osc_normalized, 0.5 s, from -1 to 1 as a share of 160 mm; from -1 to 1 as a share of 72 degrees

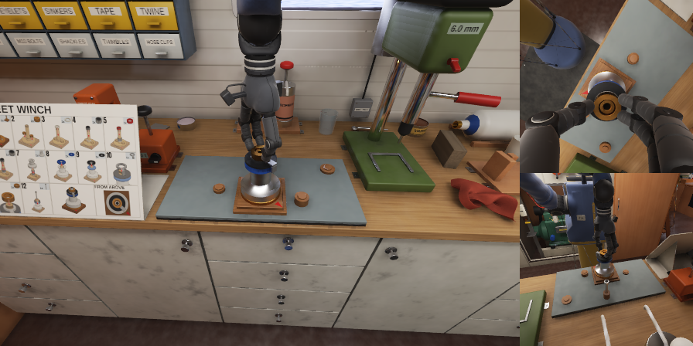R 616 78 186, 1 0 -100, 82 57 0, 38, tips 0 -31 176, 15 29 178, -15 30 178. Camera 139 10 500, 77 11 -63, 14 -99 0

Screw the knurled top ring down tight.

[0.000, -0.003, 0.006, 0.001, 0.002, 0.341, 0.37, 0.000, -0.115, 0.028, 0.000, 0.093, 0.019, 0.000, 0.100, 0.019]
